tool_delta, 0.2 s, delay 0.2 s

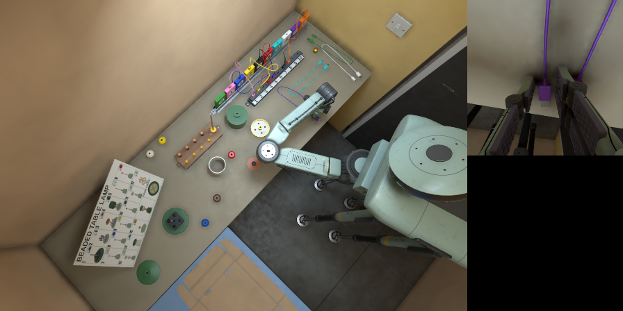R 431 1420 542, 7 100 -4, 52 0 85, 27. Base. Camera 1440, 1 97 23, 100 -1 0

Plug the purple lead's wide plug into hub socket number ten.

R500500502500500500473 B500500500
